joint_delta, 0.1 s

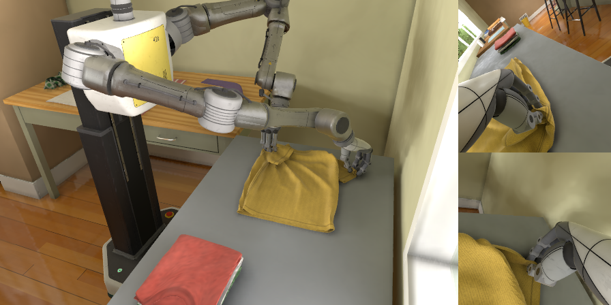R joints 77 5 -85 44 76 -36 15, 781 141 15, 0 0 -100, 70 71 0, 0, tips 18 45 132, 25 61 134, 6 61 134, -11 58 131. L joints 89 62 -120 126 87 -13 -19, 486 148 38, 0 0 -100, 0 100 0, 0, tips 18 -44 132, 24 -61 134, 6 -61 134, -11 -58 132. Torso joints 699. Base. Camera 861 -892 700, -39 75 -53, 90 43 -5

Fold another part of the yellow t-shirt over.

R498509497516482508524500t500506498i499493498m500498499r500501500 L497502500504483500513499t500492497i499505498m500502499r500500500 B500500500
